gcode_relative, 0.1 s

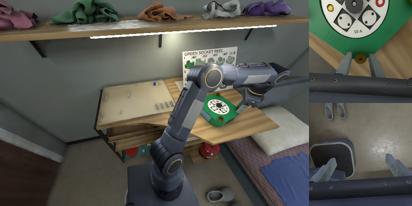R 329 -348 842, 0 0 -100, 0 -100 0, 110. L 533 350 860, 0 0 -100, 66 75 1, 38. Base. Head 78 47. Camera -12 78 1309, 14 67 -73, 98 -20 0

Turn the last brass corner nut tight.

T2 G91 G1 X0.0 Y0.0 Z0.0 A0.0 B0.0 C0.0 S0.0
